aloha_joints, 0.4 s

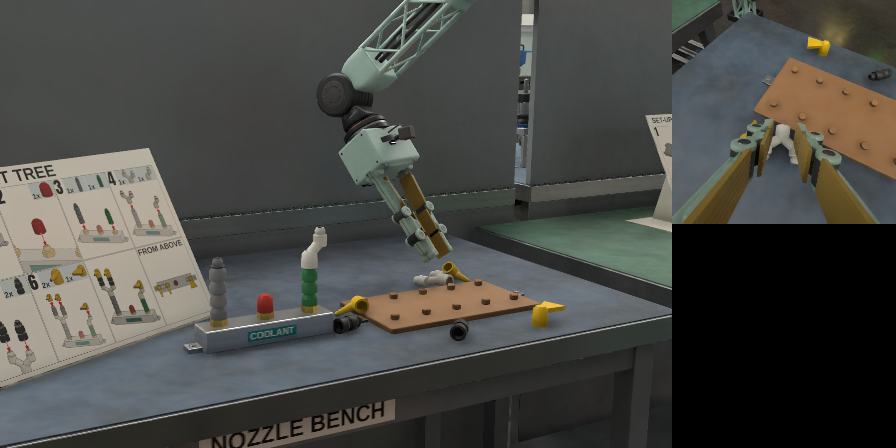R joints -36 72 62 10 85 12, 639 517 874, -60 -22 -77, -34 94 0, 32. Torso joints 236. Base. Camera -731 1467 1263, 86 -47 -21, -48 -88 1
[-0.630, 1.249, 1.081, 0.179, 1.480, 0.206, 0.18, 0.236, 0.000, 0.000, 0.000]

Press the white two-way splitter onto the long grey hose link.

[-0.636, 1.251, 1.156, 0.184, 1.402, 0.197, 0.18, 0.235, 0.000, 0.000, 0.000]
